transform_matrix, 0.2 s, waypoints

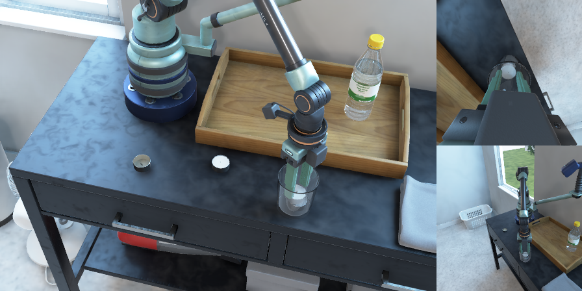R 244 367 826, 0 0 -100, 83 -56 0, 32. Camera 946 378 1673, -66 -16 -73, -25 97 1
matrix: 0.557 0.831 0.003 0.244 0.831 -0.557 0.004 0.367 0.005 0.000 -1.000 0.826; gripper: 0.032

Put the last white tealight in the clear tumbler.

matrix: 0.566 0.824 0.003 0.244 0.824 -0.566 0.003 0.366 0.004 0.000 -1.000 0.851
